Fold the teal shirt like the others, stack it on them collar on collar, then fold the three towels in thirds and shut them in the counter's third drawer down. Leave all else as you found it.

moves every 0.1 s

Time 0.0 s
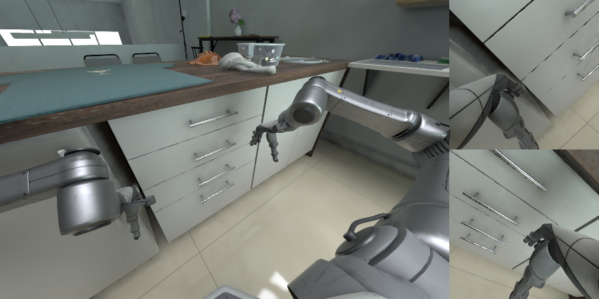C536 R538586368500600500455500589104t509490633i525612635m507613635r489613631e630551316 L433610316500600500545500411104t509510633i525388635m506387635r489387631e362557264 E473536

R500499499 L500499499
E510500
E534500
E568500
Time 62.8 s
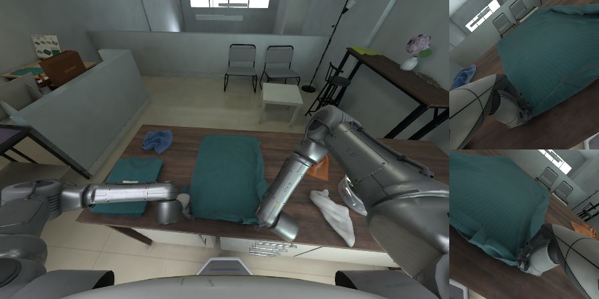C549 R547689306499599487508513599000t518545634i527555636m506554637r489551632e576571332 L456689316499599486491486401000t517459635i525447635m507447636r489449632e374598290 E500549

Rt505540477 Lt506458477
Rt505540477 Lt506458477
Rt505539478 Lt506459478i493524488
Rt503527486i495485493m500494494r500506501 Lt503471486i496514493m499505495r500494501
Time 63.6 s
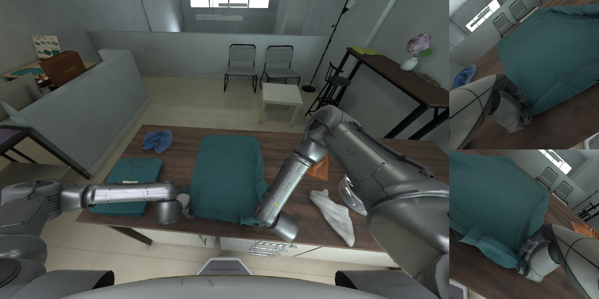C549 R547689306499599487508513599021t516532634i525570636m506569636r489573632e576571333 L456689316499599486491486401022t515468634i525430636m507429635r489427632e374598290 E500549

Rt499492500i499507500m500507500 Lt499507500i499493499m500494500
Rt500499500
Lt500499500i501502500
Ri500499500
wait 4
R501500499
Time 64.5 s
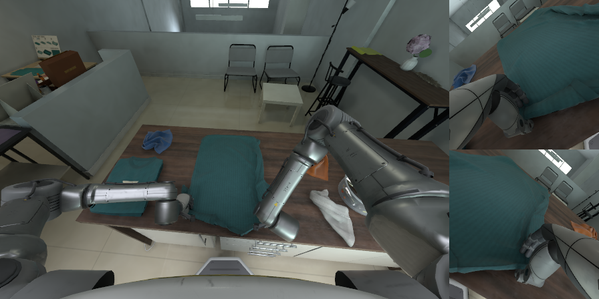C549 R547689306499599487508513599035t514525634i525576636m506576635r489576631e576571333 L456689316499599486491486401035t514475634i525424635m507424635r489424631e374598290 E500549

Re496497502
R501500499
hold
R501500499
R501498499t500498500i500502500m500502500r500502500 L500498499t500502500i500497500m500498500r500497500
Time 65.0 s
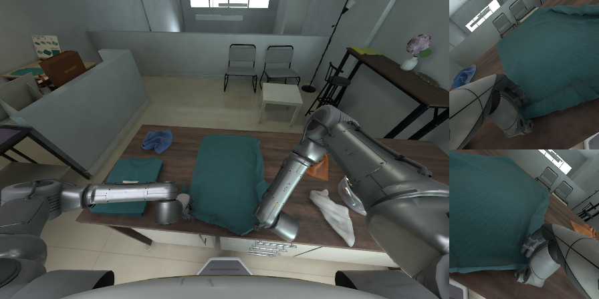C549 R547689306499599487508513599035t514525634i525576636m506576635r489576631e575571333 L456689316499599486491486401035t514475634i525424635m507424635r489424631e374598290 E500549

R502492497t499495500i500505500m500505500r500505500e512496499 L499491497t499504500i500495500m500495500r500495500
R503484494r500505500e521492498 L498484495r500495500
R503480493e517490498 L498480493
R504480493t500499500e507485502 L497480494
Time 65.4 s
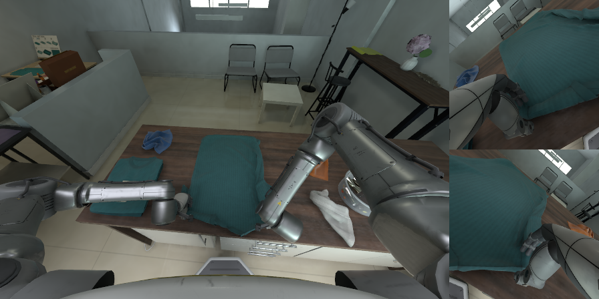C549 R548684305499599487508513599044t514520634i525581636m506581635r489581631e581568332 L455683314499599486491486401044t514479634i525419635m507419635r489418631e372595290 E500549

R509483496e489479507 L491483499t500501500
R514486500e439471514 L485485505
R518486505500501499500e432470512 L481486507
R513487506500501497500 L476483509
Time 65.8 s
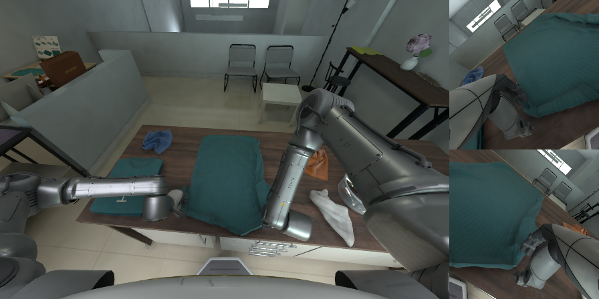C549 R553678305499599487509513599045t514520634i525581636m506581635r489582631e564559336 L449677316499599486491486401045t514480634i525419635m507419635r489418631e367588289 E500549

L473479511501500500500
R504499499 L480482509
L492491504
L499498500
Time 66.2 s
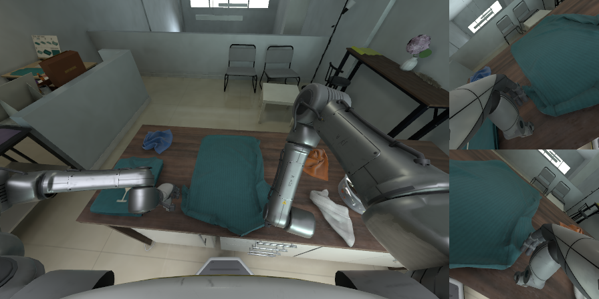C549 R555676306501599487509513599045t514520634i525581636m506581635r489582631e563556337 L441671320499599487491487401045t514480634i525419635m507419635r489418631e362578287 E500549

hold
hold
L500499498
Re506499500
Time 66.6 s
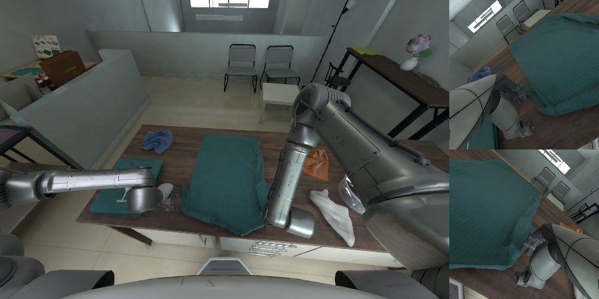C549 R555676306501599487509513599045t514520634i525581636m506581635r489582631e563556336 L441671319499599487491487401045t514480634i525419635m507419635r489418631e362578286 E500549

Re525501498
Re542502496 L502499499
R501499499500500501500e549503493
R501500499e548506490
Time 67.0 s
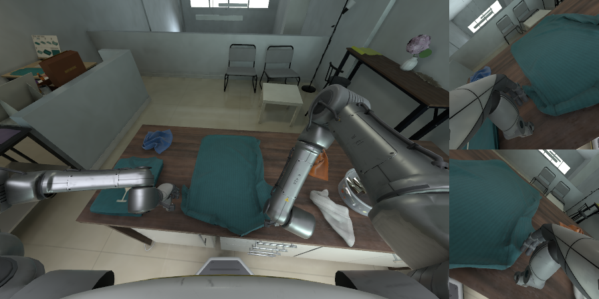C549 R555676306501599487509513599045t514520634i525581636m506581635r489582631e577558335 L441670319499599487491487401045t514480634i525419635m507419635r489418631e361578287 E500549

Re543506489
Re528505491
hold
hold
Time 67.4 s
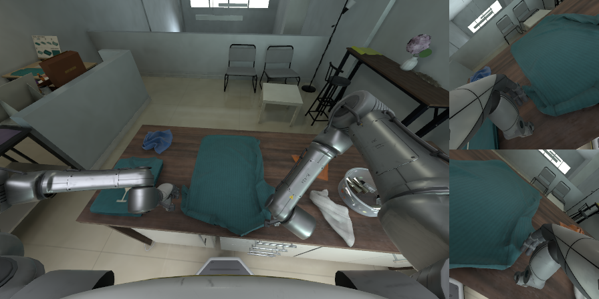C549 R555676306501599487509513599045t514520634i525581636m506581635r489582631e588560331 L441671319499599487491487401045t514480634i525419635m507419635r489418631e361578287 E500549

hold
hold
R505498515502504500500t500501500i500498500m500499500r500499500e518494495 L501501511502498500500t500499500m500501500r500501500
R510497531504508500500t500503500r500498500e535492488 L502503524504496500500t501496500i500504500m500504500r500505500
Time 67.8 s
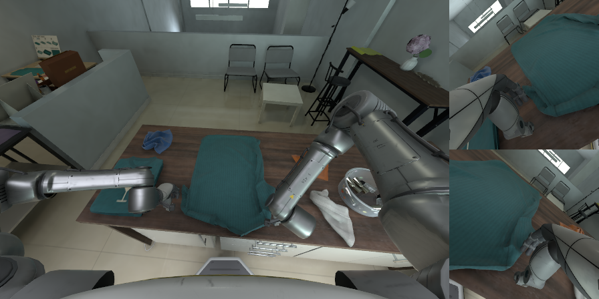C549 R556676308501599488511512599044t514520634i525581636m506581635r489582631e592559331 L441671321499599488492487401044t514480634i525419635m507419635r489418631e362579287 E500549

R513497539505510500500t501509499i500495499m500497499e535493486 L503503530505495500500t501495500m500505500
R513498540505510500500t500501500i500499500m500499500e520491492 L502503530505494500500t500499500i500501500m500501500
R512498539505510500500t500499500m500499500r500499500e510491496 L501504529505494500500t500492499i499503500m500502500
R511497539505510500500e505489499 L500504529505495500500t500500501i500501500
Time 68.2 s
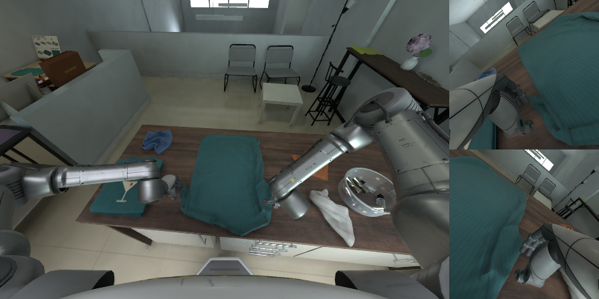C549 R560675325500600494526506596039t514524634i525578635m506579635r489580631e601556326 L441673334500600494500494400037t514475634i525422635m507422635r489423631e365582290 E500549

R511496539505510500500e503491499 L501503529505495500500t500497500i500502500
R510496536504509499500 L501502527505495500500t500502500
R507498522503506499500 L502501516
L501500505
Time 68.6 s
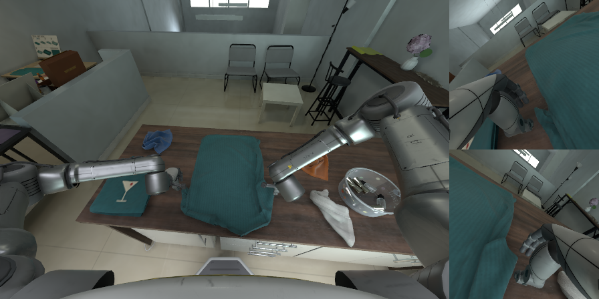C549 R564674339500600500538500593040t514523634i525578636m506579635r489579631e602553326 L442674345500600499506499400034t515474634i525424635m507424635r489423631e368584293 E500549

hold
hold
hold
hold
